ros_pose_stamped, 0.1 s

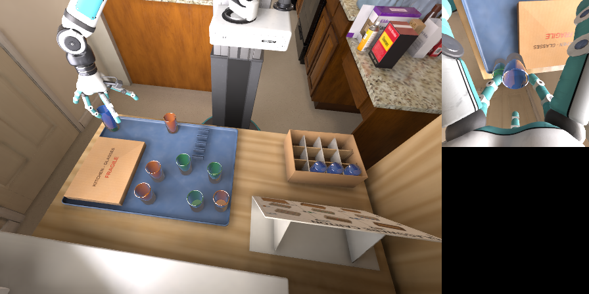R 493 -464 984, 14 0 -99, 55 -83 8, 158, tips 0 -118 127, 111 -36 129, 21 28 153, -69 95 129, -34 -10 153. Base. Camera 987 47 1552, -56 -6 -83, -14 99 2
pose: {position: {x: 0.4933, y: -0.4639, z: 0.9844}, orientation: {x: 0.954, y: 0.290, z: 0.067, w: 0.020}}
gripper: {position: 0.1581}
thumb: {thumb_x: 0.0000, thumb_y: -0.1184, thumb_z: 0.1269}
index: {index_x: 0.1115, index_y: -0.0360, index_z: 0.1295}
middle: {middle_x: 0.0206, middle_y: 0.0279, middle_z: 0.1534}
ring: {ring_x: -0.0690, ring_y: 0.0946, ring_z: 0.1294}
little: {little_x: -0.0342, little_y: -0.0098, little_z: 0.1530}
base: {forward: 0.0000, left: 0.0000, turn_left: 0.000}

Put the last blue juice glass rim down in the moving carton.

pose: {position: {x: 0.5354, y: -0.4849, z: 0.9589}, orientation: {x: 0.949, y: 0.289, z: 0.119, w: 0.038}}
thumb: {thumb_x: 0.0000, thumb_y: -0.1185, thumb_z: 0.1268}
index: {index_x: 0.1114, index_y: -0.0360, index_z: 0.1295}
middle: {middle_x: 0.0174, middle_y: 0.0251, middle_z: 0.1525}
ring: {ring_x: -0.0694, ring_y: 0.0951, ring_z: 0.1288}
little: {little_x: -0.0303, little_y: -0.0077, little_z: 0.1521}
base: {forward: 0.0000, left: -0.0001, turn_left: 0.000}
